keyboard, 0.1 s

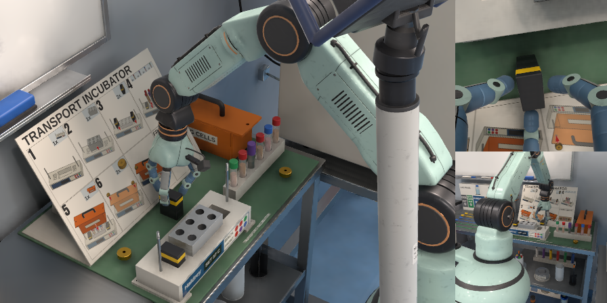R -126 1037 1233, -9 99 -5, -93 -10 -35, 42, tips 0 -29 147, 25 14 146, -25 15 147. Base. Camera 1884, 0 60 80, 100 0 0

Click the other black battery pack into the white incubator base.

-
